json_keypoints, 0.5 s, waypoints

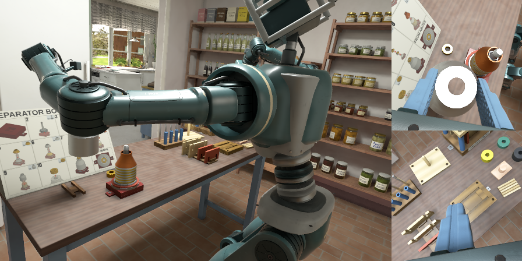R 388 -344 366, 50 -28 -82, -49 -87 0, 0. L 488 367 254, 7 -56 -82, -99 -14 2, 49. Base. Camera -257 727 470, 61 -74 -28, -75 -65 10
{"right": {"points": [327.8, -311.0, 464.8, 392.8, -335.7, 366.4, 383.0, -353.2, 366.4]}, "left": {"points": [480.1, 434.5, 352.6, 454.2, 362.2, 254.2, 522.1, 371.8, 253.2]}, "base": [0.0, 0.0, 0.000]}

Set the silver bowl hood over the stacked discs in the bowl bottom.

{"right": {"points": [327.3, -311.6, 464.6, 393.1, -334.6, 366.2, 381.6, -355.1, 366.1]}, "left": {"points": [491.1, 385.0, 395.8, 463.2, 314.7, 297.5, 525.9, 319.1, 296.7]}, "base": [0.0, 0.1, 0.000]}
